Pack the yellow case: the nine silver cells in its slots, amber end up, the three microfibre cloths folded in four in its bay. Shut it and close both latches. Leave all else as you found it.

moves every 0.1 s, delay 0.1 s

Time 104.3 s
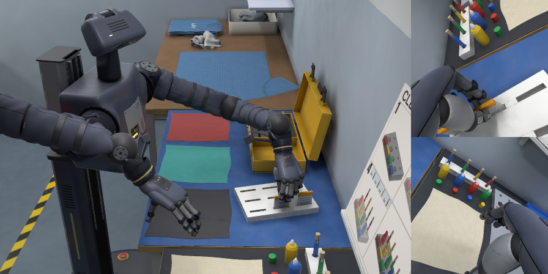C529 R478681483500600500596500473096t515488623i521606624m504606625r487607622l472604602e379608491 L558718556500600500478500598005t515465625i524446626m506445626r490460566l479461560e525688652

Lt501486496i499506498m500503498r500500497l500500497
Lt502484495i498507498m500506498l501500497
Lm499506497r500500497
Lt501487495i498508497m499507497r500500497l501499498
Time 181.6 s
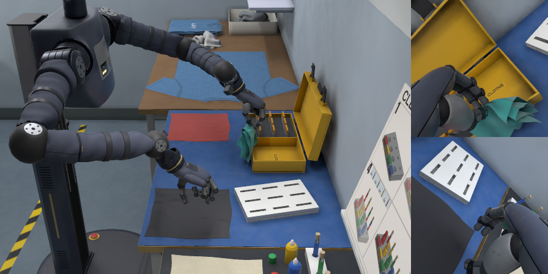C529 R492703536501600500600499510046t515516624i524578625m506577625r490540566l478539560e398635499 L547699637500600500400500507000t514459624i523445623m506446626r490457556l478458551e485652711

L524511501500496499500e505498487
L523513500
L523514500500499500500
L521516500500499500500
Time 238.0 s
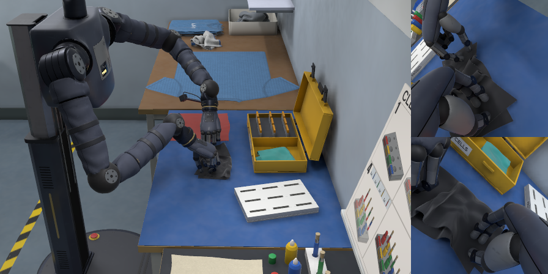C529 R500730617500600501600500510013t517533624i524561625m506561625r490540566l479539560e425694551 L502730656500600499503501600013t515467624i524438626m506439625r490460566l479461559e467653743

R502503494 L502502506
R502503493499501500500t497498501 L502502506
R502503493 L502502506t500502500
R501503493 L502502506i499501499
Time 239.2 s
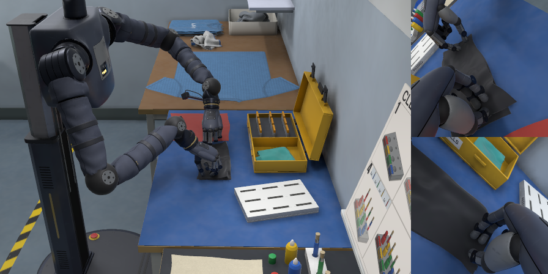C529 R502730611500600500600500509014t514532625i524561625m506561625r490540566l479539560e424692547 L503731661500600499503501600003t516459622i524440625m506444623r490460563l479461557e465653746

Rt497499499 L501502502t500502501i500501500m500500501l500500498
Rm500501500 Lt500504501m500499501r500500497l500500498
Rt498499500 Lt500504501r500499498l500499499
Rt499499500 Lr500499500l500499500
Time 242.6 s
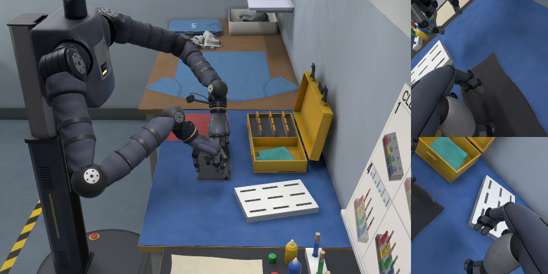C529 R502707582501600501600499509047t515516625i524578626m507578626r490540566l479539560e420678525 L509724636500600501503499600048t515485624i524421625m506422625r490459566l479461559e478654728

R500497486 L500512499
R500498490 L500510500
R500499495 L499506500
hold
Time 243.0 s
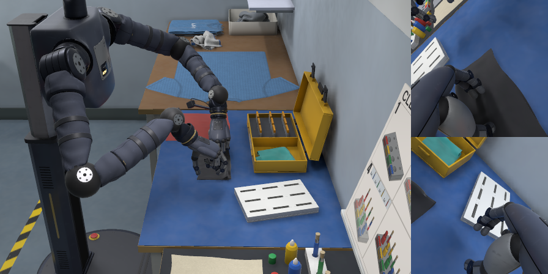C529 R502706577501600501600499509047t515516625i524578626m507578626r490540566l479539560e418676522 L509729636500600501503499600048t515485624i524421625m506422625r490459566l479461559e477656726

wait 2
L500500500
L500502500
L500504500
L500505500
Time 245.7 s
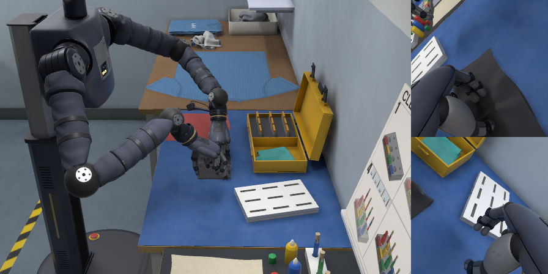C529 R501706577501600501600499509047t515516625i524578626m507578626r490540566l479539560e418676521 L509730635500600500503500600036t515480625i524428626m507431625r490459566l479461559e477657726

Lt500492499i499508499m500506500
Lt500492499i499508499m500506500
Lm500506500
Lt500494500i500505500m500506500
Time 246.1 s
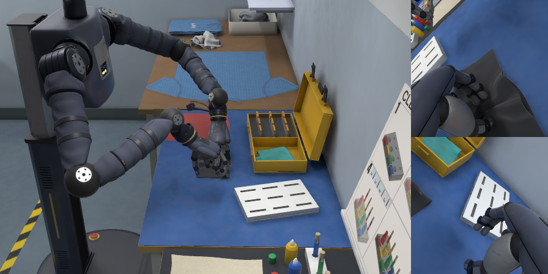C529 R501706577501600501600499509047t515516625i524578626m507578626r490540566l479539560e418676521 L509730635501600500502500600023t515475625i524435625m507438626r490459566l479461559e477657726

Lt500494500i500505500m500506500
Lt500494500i500505500m500506500
Lt500497499i500506499m500506499
Lt500498499i500506500m500506500
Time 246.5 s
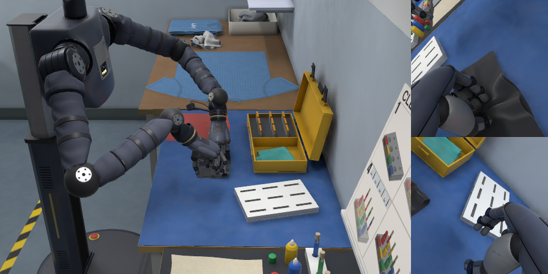C529 R501706577501600501600499509047t515516625i524578626m507578626r490540566l479539560e418676521 L509730636501600500502500600015t515472625i524440626m507444626r490459566l479461559e477657726

Li500505500m500506500
Li500505500m500505500
Li500506500m499505500
Li500506500
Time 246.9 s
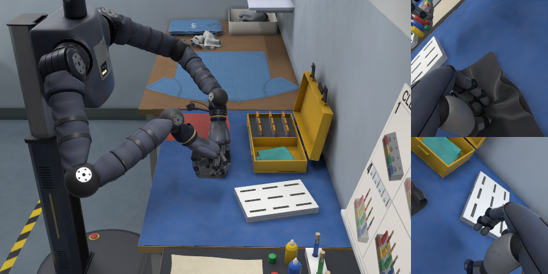C529 R501706577501600501600499509047t515516625i524578626m507578626r490540566l479539560e418676521 L509730635501600500503500600008t515472625i524446626m507451626r490459566l479461559e477657726

Li500507499
Lt501487497i498506498m499506497l500500499
Lt503476493i497509496m499511494r500500497l500500497
L500505502t504466487i495512494m498515491
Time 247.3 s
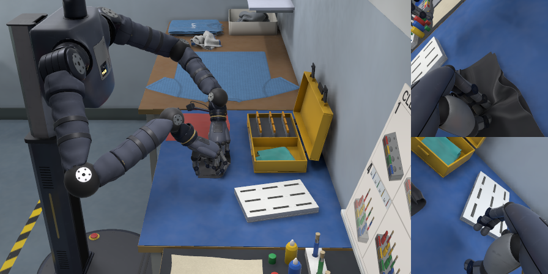C529 R501706577501600501600499509047t515516625i524578626m507578626r490540566l479539560e418676521 L509730635501600500503500600001t514469624i523453625m506453625r490459566l479461559e477657726

L500505502i496512494
Lr500500497l501499498
Lt505467486m498514491l501499498
Li496510495r500500497l501499498
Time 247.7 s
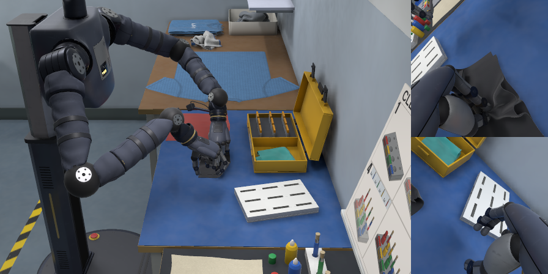C529 R501706577501600501600499509047t515516625i524578626m507578626r490540566l479539560e418676521 L509730635501600500503500600000t513468624i523456623m506454625r490459562l479460556e477657726

Lr500500497l500500498
Li496512494l500500498
Lr499499497l500500498
Ll500499498
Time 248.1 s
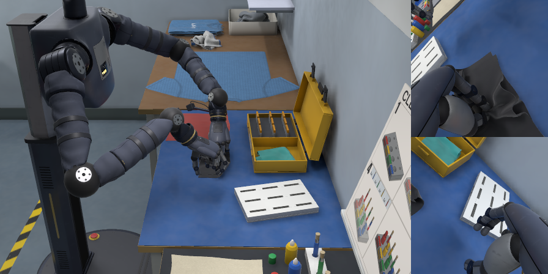C529 R501706577501600501600499509047t515516625i524578626m507578626r490540566l479539560e418676521 L509730635501600500503500600000t513467624i522454624m506454625r491459559l479460553e477657726

hold
Lr500499499l500499499
hold
Lr500499499
Lr500499499
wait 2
L500503502
L500501502
L500498501
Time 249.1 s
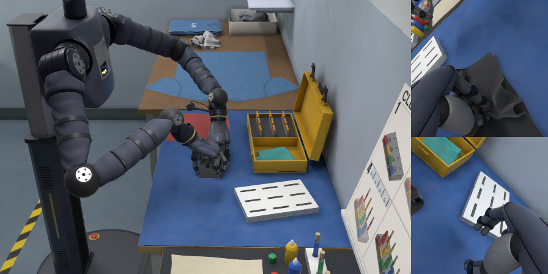C529 R501706577501600501600499509047t515516625i524578626m507578626r490540566l479539560e418676521 L509730635501600500503500600000t513467624i523455624m506453625r490457556l478458551e477657726

L500494501
L500490501
L499489501
L499488500
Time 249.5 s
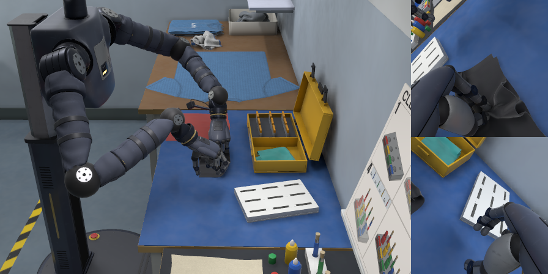C529 R502706577500600501600499509047t515516625i524578626m507578626r490540566l479539560e418676521 L509728636500600501503499600000t513467624i523455624m506453625r490457556l478458551e477656727

L500488500
L501488501500500501500
L500489501
L500490500
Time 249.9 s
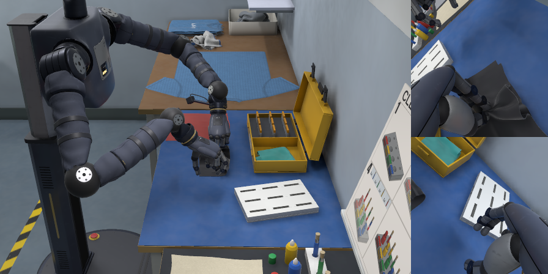C529 R502706577500600501600499509047t515516625i524578626m507578626r490540566l479539560e418676521 L509722636500600501503499600000t513467624i523455624m506453625r490457556l478458551e478654728

L500491500
L500493500
L500495500
hold
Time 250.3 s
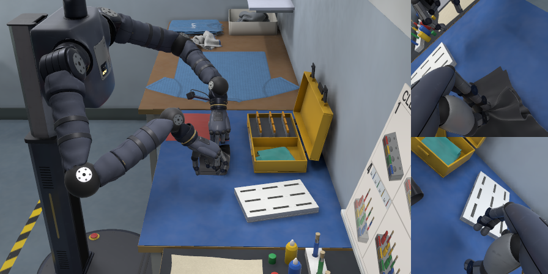C529 R502706577500600501600499509047t515516625i524578626m507578626r490540566l479539560e418676521 L509719636500600501503499600000t513467624i523455624m506453625r490457556l478458551e478652729

L500499500
hold
hold
L499496500
L499492500
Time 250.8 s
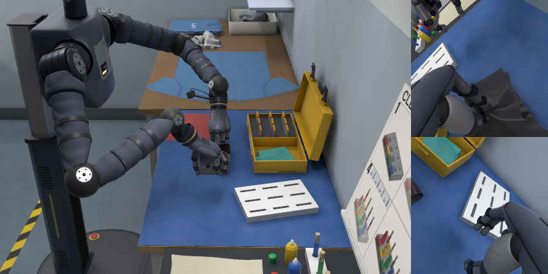C529 R502706577500600501600499509047t515516625i524578626m507578626r490540566l479539560e418676521 L509717636499600501503499600000t513467624i523455624m506453625r490457556l478458551e478652729

L500488500
L500485500
L500482500
L500480500e504487502
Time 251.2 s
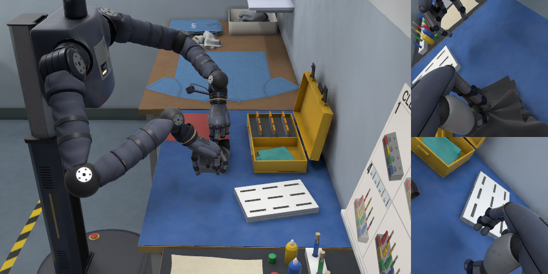C529 R502706577500600501600499509047t515516625i524578626m507578626r490540566l479539560e418676521 L509711636500600500503500600000t513467624i523455624m506453625r490457556l478458551e479649730

L500479499
L500478499
L500478499
L500479500
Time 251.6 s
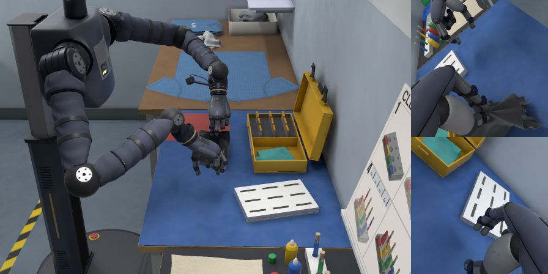C529 R502706577500600501600499509047t515516625i524578626m507578626r490540566l479539560e418675521 L509702636500600500503500600000t513467624i523455624m506453625r490457556l478458551e480644731

L500481500
L500483500
L500487500
L500491500
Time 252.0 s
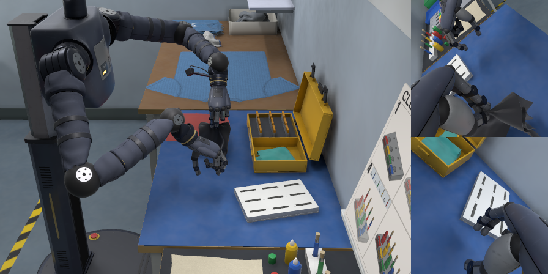C529 R502706577500600501600499509047t515516625i524578626m507578626r490540566l479539560e418675521 L509695636500600501503500600000t513467624i523455624m506453625r490457556l478458551e481641732

L500495500
hold
hold
hold
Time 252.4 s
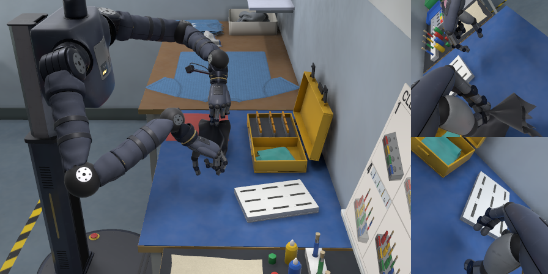C529 R502706577500600501600499509047t515516625i524578626m507578626r490540566l479539560e418675521 L509694636500600501503499600000t513467624i523455624m506453625r490457556l478458551e481641732

hold
hold
hold
hold
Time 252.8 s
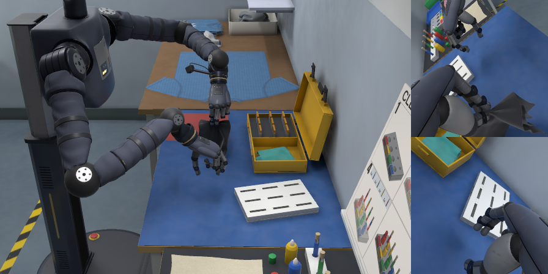C529 R502706577500600501600499509047t515516625i524578626m507578626r490540566l479539560e418675521 L509694636500600501503499600000t513467624i523455624m506453625r490457556l478458551e481641732

hold
hold
hold
hold
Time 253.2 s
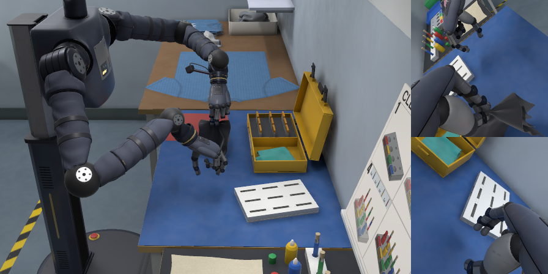C529 R502706577500600501600499509047t515516625i524578626m507578626r490540566l479539560e418675521 L509694636500600501503499600000t513467624i523455624m506453625r490457556l478458551e481641732

hold
hold
hold
hold
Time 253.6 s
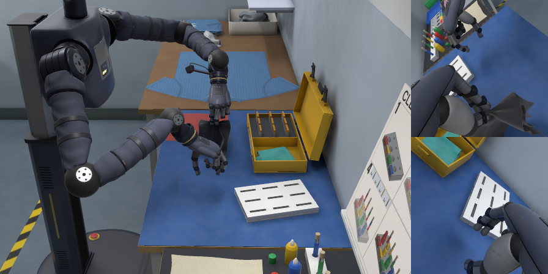C529 R502706577500600501600499509047t515516625i524578626m507578626r490540566l479539560e418675521 L509694636500600501503499600000t513467624i523455624m506453625r490457556l478458551e481641732

hold
L501500500500497499500
L503500500500494499500
L505499501500490500500
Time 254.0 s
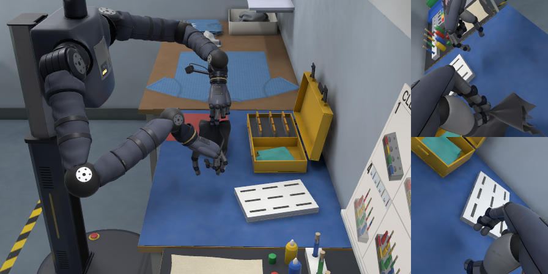C529 R502706577500600501600499509047t515516625i524578626m507578626r490540566l479539560e418675521 L510694636500600500498500600000t513467624i523455624m506453625r490457556l478458551e480641732

L506500502500488500500
L508500502500486500500
L509500502500484500500
L510500502500482500500e500495502
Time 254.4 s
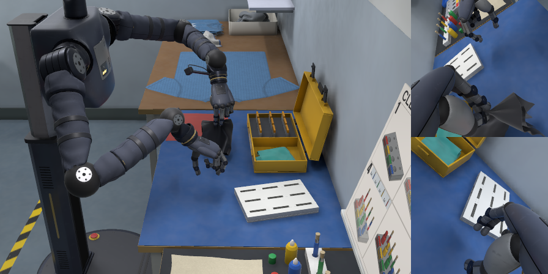C529 R502706577500600501600499509047t515516625i524578626m507578626r490540566l479539560e418675521 L513694636500600501478499597000t513466624i523455624m506453625r490457556l478458551e480640733

L510500501500482500500
L510500501500483499500t506468486
L509500502500483500500
L509500502500483500500
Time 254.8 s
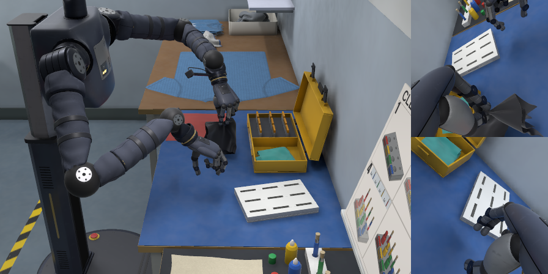C529 R502706577500600501600499509047t515516625i524578626m507578626r490540566l479539560e418675521 L518694637500600500450499587000t513466624i523455624m506453626r490457556l478458551e480640734

L509500502500483500500
L509500502500483500500
L510500501500483499500
L510501501501482499500
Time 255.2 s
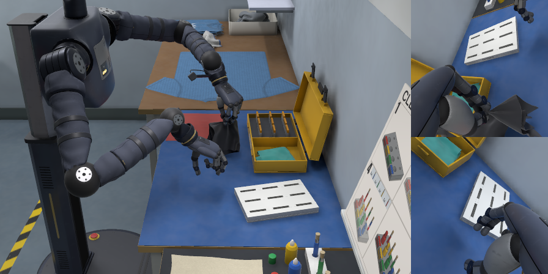C529 R502706577500600501600499509047t515516625i524578626m507578626r490540566l479539560e418675521 L521694637500600500432500574000t513466624i523455624m506453626r490457556l478458551e480641732

L510501502501482500500
L510500502500483500500
L511500502500483500500e505501491
L512501502500483500500
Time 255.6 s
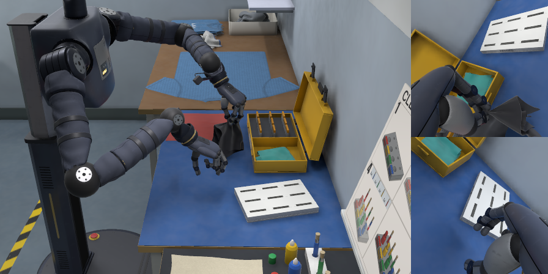C529 R502706577500600501600499509047t515516625i524578626m507578626r490540566l479539560e418675521 L526695638500600500415499553000t513466624i523455624m506453626r490457556l478458551e482643729

L513501502500483500500
R500500500 L513502501500483500500
L516502501501483499500
L518502501501483499500
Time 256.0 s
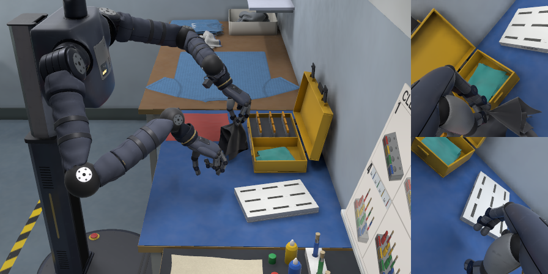C529 R502706577501600501600499509047t515516625i524578626m507578626r490540566l479539560e418675521 L533695639500600501404500527000t513466624i523455624m506453626r490457556l478458551e484645723

L521503502500484500500
L523504502500488500500
L524504501500491500500e507497485
L523505500500494500500e506498486
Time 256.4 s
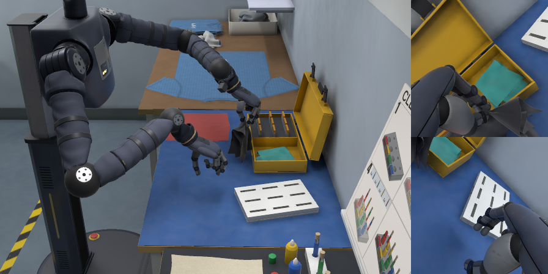C529 R502706577500600501600499509047t515516625i524578626m507578626r490540566l479539560e418676521 L542697639499600500401499511000t513466624i523455624m506453626r490457556l478458551e486645717

L523506500500496499500e504501487
L522508500500497499500
L522509501500497499500
L521511500500497500500
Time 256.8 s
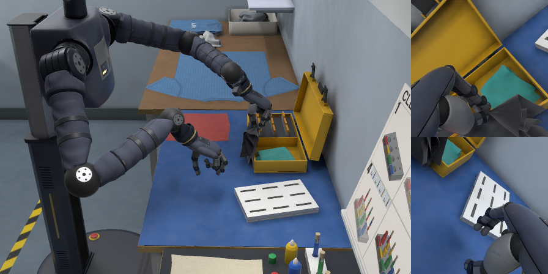C529 R502706577501600501600499509047t515516625i524578626m507578626r490540566l479539560e418675521 L552700638500600500400500506000t513466624i523455624m506453626r490457556l478458551e487646711

L520512500
L519514500
L519514500
L519515500
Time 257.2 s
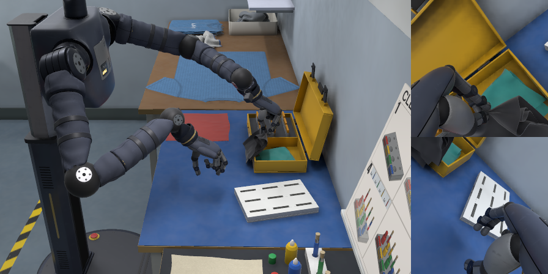C529 R502706577500600501600499509047t515516625i524578626m507578626r490540566l479539560e418675521 L560706638499600501400499505000t513466624i523455624m506453626r490457556l478458551e488648704

L518516500
L517517500
L516517500
L515518500
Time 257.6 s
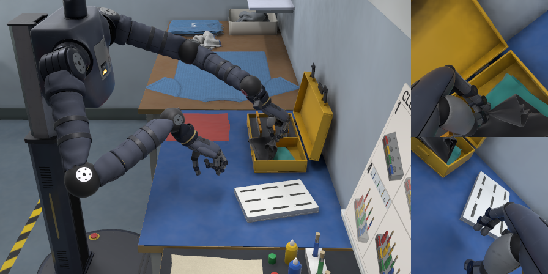C529 R502706577500600501600499509047t515516625i524578626m507578626r490540566l479539560e418675521 L569715638499600500400499505000t513466624i523455624m506453626r490457556l478458551e488650696

L514518500
L512517500
L510515500
L507513500
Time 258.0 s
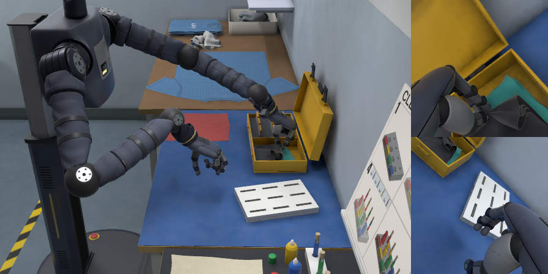C529 R502706577500600501600499509047t515516625i524578626m507578626r490540566l479539560e418675521 L573721637499600500400499505000t513466624i523455624m506453626r490457556l478458551e487652687

L505509500
L502505500
hold
L500500500
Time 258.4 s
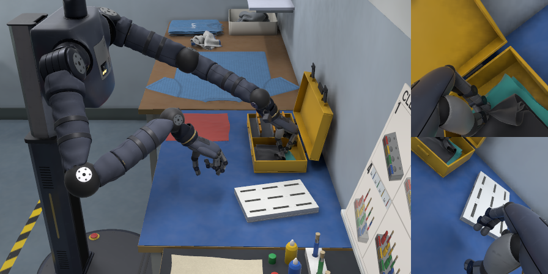C529 R502706577501600501600499509047t515516625i524578626m507578626r490540566l479539560e418675521 L574724637499600500400499505000t513466624i523455624m506453626r490457556l478458551e486653683

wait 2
L502499500500499499500
L504498500
L505498499
L505499499
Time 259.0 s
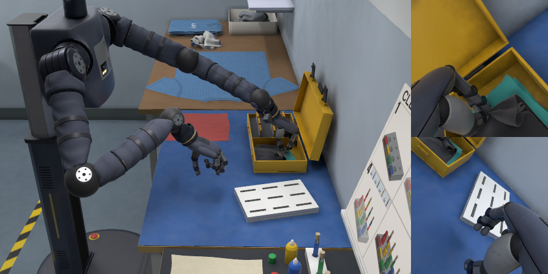C529 R502706577500600501600499509047t515516625i524578626m507578626r490540566l479539560e418675521 L576723637500600500400500504000t513466624i523455624m506453626r490457556l478458551e486652681

L503499500
hold
L500500501
hold
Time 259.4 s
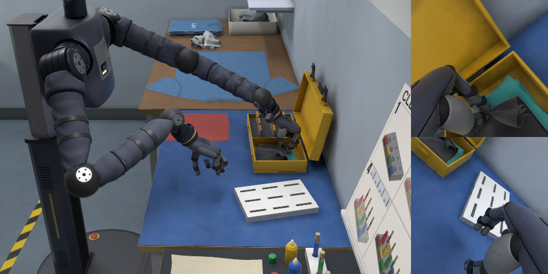C529 R502706577500600501600499509047t515516625i524578626m507578626r490540566l479539560e418675521 L577723637500600500400500504000t513466624i523455624m506453626r490457556l478458551e486652679

hold
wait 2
Lt505472488i497510495m498512492r500500501
Lt504485495i501495501m500500496r500501504l501501503
Lt503501499i502486501m500486499r500502508l501502507
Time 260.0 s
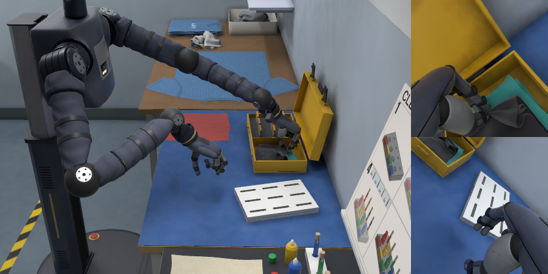C529 R502706577500600501600499509047t515516625i524578626m507578626r490540566l479539560e418675521 L577723637500600500400500504000t512465624i520452625m507452625r490458557l478459552e486652679

Lt503508501i503482502m500482500r500501506l500502505
Lt501512501i501483500m499484500
Lt500509502i500490500m500491501r500500502l500500502
Lt500503500i500497499m500498500r500500502
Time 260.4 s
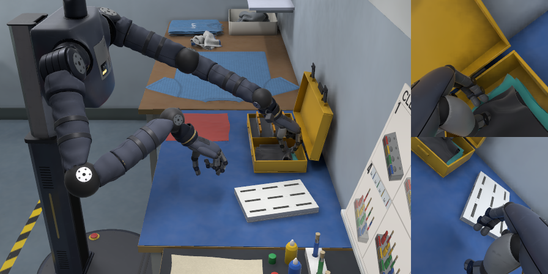C529 R502706577500600501600499509047t515516625i524578626m507578626r490540566l479539560e418675521 L577723637500600500400500504025t515473624i523433626m506433625r490459563l478461557e486652679

hold
Lt500499500r500500502l500500501
Lr500501501
Lr500501501
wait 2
L500495500
L500489500
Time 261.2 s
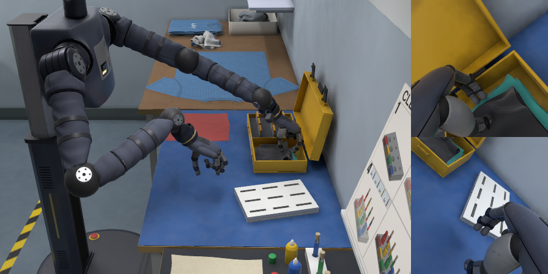C529 R502706577500600501600499509047t515516625i524578626m507578626r490540566l479539560e418675521 L576722637500600500400500504025t515473625i523433625m507433625r490460566l478461559e486652680

L500483500
L500479500
L499474501e506488517
L497472501e506486519
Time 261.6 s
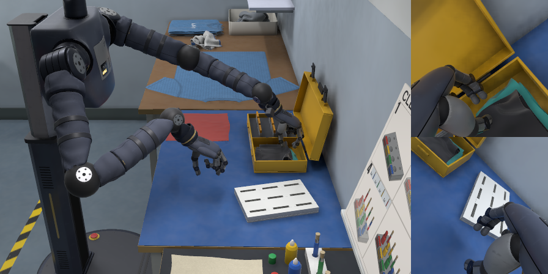C529 R502706577500600501600499509047t515516625i524578626m507578626r490540566l479539560e418676521 L576714637501600500400501504025t515473625i523433625m507433625r490460566l478461559e488648686

L492473501
L487475502
L481480503
L476485503
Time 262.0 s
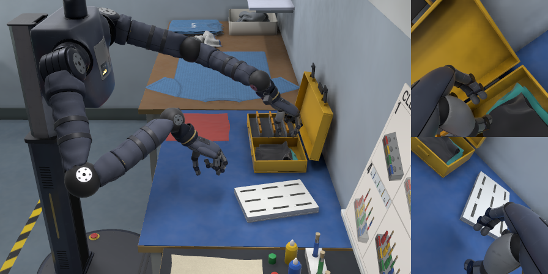C529 R502706577501600501600499509047t515516625i524578626m507578626r490540566l479539560e418675521 L573704638501600500400501503025t515473625i523433625m507433625r490460566l478461559e490645697

L473490504
L472492504500501501500
L474493503
L478493503e497497517
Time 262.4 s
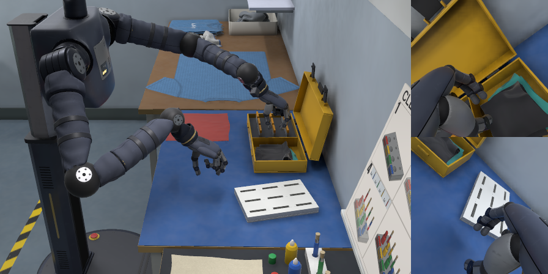C529 R502706577500600501600499509047t515516625i524578626m507578626r490540566l479539560e418675521 L560699640501600500400501504025t515473625i523433625m507433625r490460566l478461559e488645708

L483495502e498496513
L488497501
L494499501
hold
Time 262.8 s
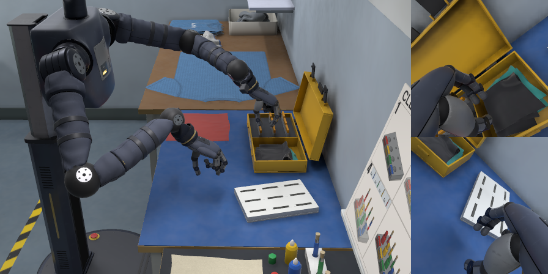C529 R502706577500600501600499509047t515516625i524578626m507578626r490540566l479539560e418676521 L554697641500600500400500504025t515473625i523433625m507433625r490460566l478461559e488644712

L500500500
hold
hold
hold
R500500508t500501500i500499500m500499500 L495500507t500509500i500492500m500491500
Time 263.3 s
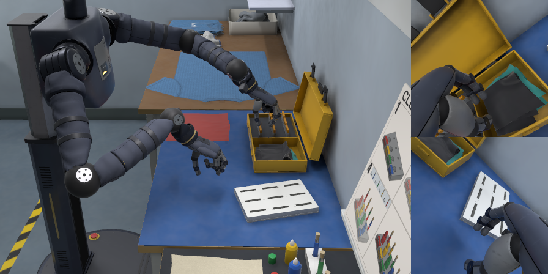C529 R502706577501600501600499509047t515516625i524578626m507578626r490540566l479539560e418676521 L554697641500600500400500504025t515473625i523433625m507433625r490460566l478461559e488644712

R500500517 L490501515499501500500t500510500i500490500m500490500
R500500526 L486502525
R499500533 L482502532500501500500
R500500539 L478502537500502500500
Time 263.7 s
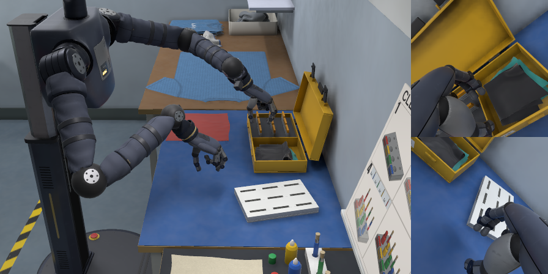C529 R502706589500600501600500509045t515517625i524577626m507577626r490540566l479539560e423680528 L548698653500600500400500506044t515483625i523424625m507424625r490460566l478461559e484645723

R500501543 L475503541e477496543
R500501545 L474503543500502500500
R499500546499499500500 L474503544
R499500546 L474503543500502501500
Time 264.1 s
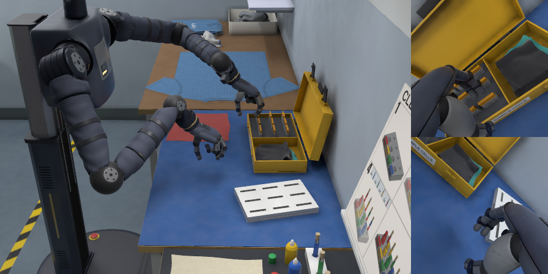C529 R503707606500600500600500510045t515517625i524577626m507577626r490540566l479539560e432687543 L539699669501600500400501508044t515483625i523423625m507424625r490460566l478461559e473643742

R499500546 L475503543500502501500
R500501545 L474503543500502501500
R500501545e515502536 L474503543500502500500e463485532
R500500545 L474503543500502500500
